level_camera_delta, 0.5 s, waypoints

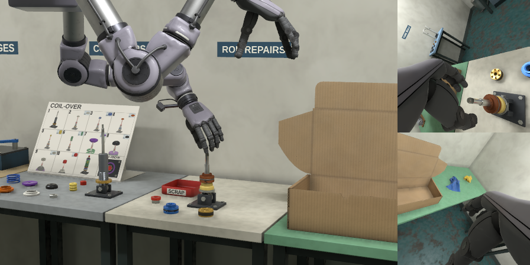R 147 23 1426, 0 100 0, 99 0 11, 96, tips 15 -12 123, 26 105 124, 5 106 125, -16 106 122, -40 102 103. L 17 318 1950, 31 94 12, -36 0 93, 53, tips 15 -13 124, 24 -81 125, 5 -81 125, -14 -82 122, -35 -82 109. Base. Camera 1286, 0 14 99, 100 0 0

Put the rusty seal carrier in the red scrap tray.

R500500500500500500500 L507574498501500499498t500497500i500501500m500500501r500500500l500501500 B500500500
